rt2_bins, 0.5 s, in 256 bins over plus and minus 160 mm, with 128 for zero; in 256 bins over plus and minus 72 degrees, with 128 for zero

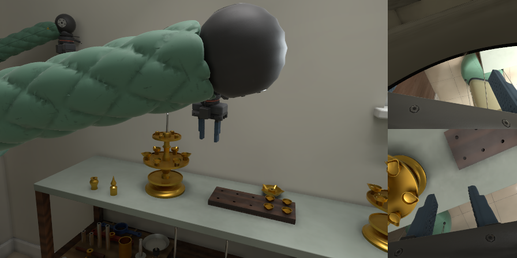R 782 -234 255, 11 4 -99, 32 -95 0, 45. L 562 522 430, 0 0 -100, 0 -100 0, 110. Base. Camera 150 -852 500, 65 72 -24, 75 -66 6

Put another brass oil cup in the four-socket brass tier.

0 190 49 81 124 138 144 151 128 128 128 128 128 128 0 128 128 128
